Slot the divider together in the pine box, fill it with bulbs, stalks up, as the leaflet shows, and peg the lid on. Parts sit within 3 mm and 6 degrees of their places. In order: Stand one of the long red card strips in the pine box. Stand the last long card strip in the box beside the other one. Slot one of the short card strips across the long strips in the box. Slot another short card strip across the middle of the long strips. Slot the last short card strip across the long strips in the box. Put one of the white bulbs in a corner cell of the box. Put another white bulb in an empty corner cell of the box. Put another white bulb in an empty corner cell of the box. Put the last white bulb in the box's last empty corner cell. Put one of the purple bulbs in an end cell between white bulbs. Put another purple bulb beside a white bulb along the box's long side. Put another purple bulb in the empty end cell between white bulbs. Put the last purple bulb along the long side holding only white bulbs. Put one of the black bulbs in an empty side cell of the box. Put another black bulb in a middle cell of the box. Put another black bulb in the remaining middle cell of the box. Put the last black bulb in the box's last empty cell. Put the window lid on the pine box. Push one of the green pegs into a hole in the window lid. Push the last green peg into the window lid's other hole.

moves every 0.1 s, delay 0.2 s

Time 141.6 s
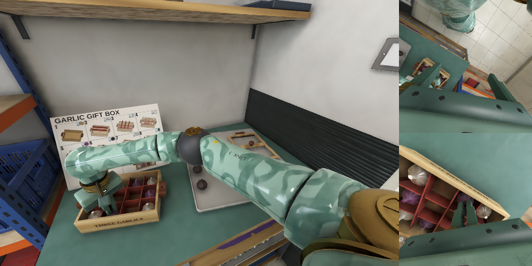C531 R423620322499600500443499418007e495554323 L433530244500600501424501435110e387501193 E460532

hold
hold
hold
R500495499
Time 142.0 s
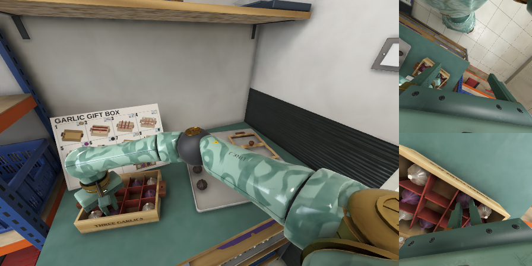C531 R423620322499600500443499418017e495554323 L433530244500600501424501435110e387501193 E460532

R501487499
R510481502500499500500
R525481507501497501500
R541485511501496502500
R551490513501495502500
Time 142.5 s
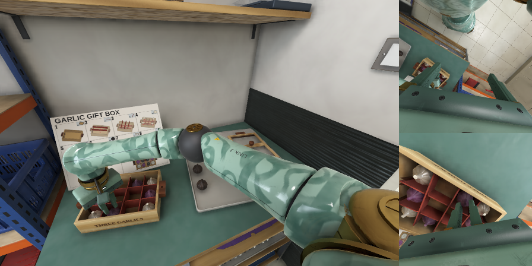C531 R426615323499600500444500417017e501550328 L433530244500600501424501435110e387501193 E460532

R555493513501494502500
R556494513501494501500
R556494513500494501510
R556495514500494502500
